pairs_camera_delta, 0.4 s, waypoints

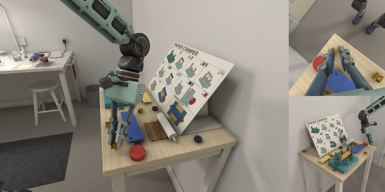R -84 130 456, -20 97 10, -93 -22 31, 16. Base. Camera 399, 2 -87 -49

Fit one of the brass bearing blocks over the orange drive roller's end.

position x=-10 y=-103 z=+32 rotation rx=+11.8 ry=-31.8 rz=-16.4 grip=-6 | base forward=+0 left=+0 turn_left=+0.0
